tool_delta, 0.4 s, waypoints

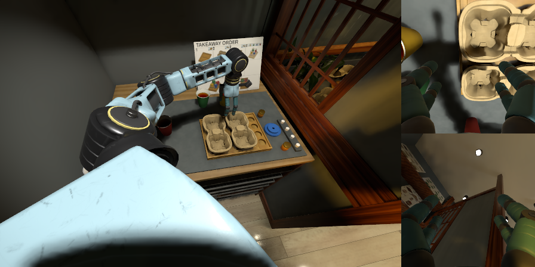R 389 69 -51, -13 -94 32, 62 -33 -71, 85, tips 18 -50 131, 19 50 131, -19 50 131, -19 -50 131. L 128 491 508, 0 100 -1, 16 -1 -99, 88, tips 19 52 131, 19 -52 131, -19 -52 131, -19 52 131. Base. Head 51 55. Camera 1479, 0 82 57, 100 0 0

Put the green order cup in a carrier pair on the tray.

R500500500500500500501i500500500m500500500r500500500 L409347489501500501501t500500500i500500500m500500500r500500500 B500500500
